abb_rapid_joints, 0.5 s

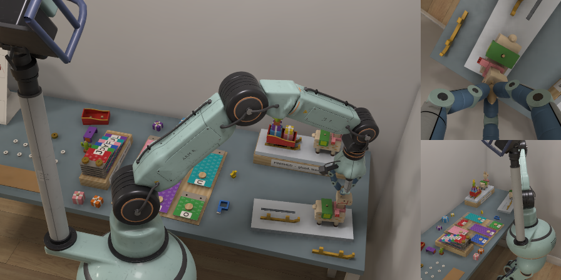R joints 64 40 76 8 62 -74, 252 -532 193, 0 2 -100, 99 11 0, 6, tips 0 -10 145, 10 6 146, -10 6 146. Torso joints 272. Base. Camera -800 -402 1354, 69 18 -70, 25 -97 -1
MoveAbsJ [64.0,39.9,75.9,8.5,61.9,-74.1], vmax, fine, tool0;
g_MoveTo 5.9;
Set_thumb [0.0,-10.0,145.2];
Set_index [10.0,5.9,145.6];
Set_middle [-9.6,5.7,145.6];
Set_torso [271.7];
Set_base [0.0,0.0,0.0];

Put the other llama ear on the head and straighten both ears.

MoveAbsJ [63.9,40.5,76.6,8.6,60.6,-73.7], vmax, fine, tool0;
g_MoveTo 27.9;
Set_thumb [0.0,15.0,128.3];
Set_index [-21.7,-12.3,117.7];
Set_middle [22.3,-12.6,117.6];
Set_base [0.0,0.1,0.0];
